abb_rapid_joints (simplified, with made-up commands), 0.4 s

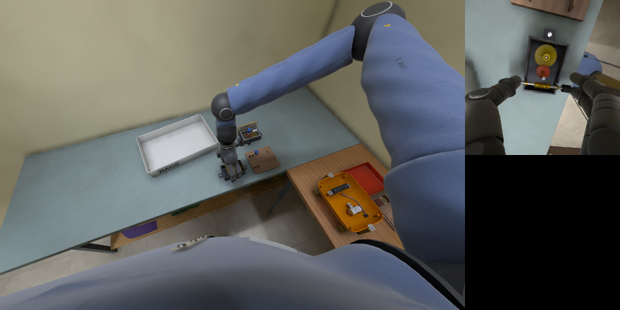R joints 93 13 -118 118 -65 -8 -19, 533 39 882, -4 -1 -100, -86 -51 4, 94, tips 0 -52 179, 15 61 178, -15 67 178. Torso joints 813. Base. Head 3 57. Camera 128 0 1615, 55 3 -84, 5 -100 0
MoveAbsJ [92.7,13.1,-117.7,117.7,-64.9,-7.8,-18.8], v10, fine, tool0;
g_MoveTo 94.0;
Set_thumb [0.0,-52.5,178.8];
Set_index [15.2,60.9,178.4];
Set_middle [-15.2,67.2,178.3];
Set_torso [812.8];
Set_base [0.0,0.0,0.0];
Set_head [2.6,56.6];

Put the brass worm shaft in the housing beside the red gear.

MoveAbsJ [92.2,13.1,-117.8,116.9,-64.6,-7.4,-19.5], v20, fine, tool0;
g_MoveTo 79.1;
Set_thumb [0.0,-42.4,178.2];
Set_index [15.2,61.3,178.4];
Set_middle [-15.2,54.7,179.2];
Set_head [2.8,56.5];
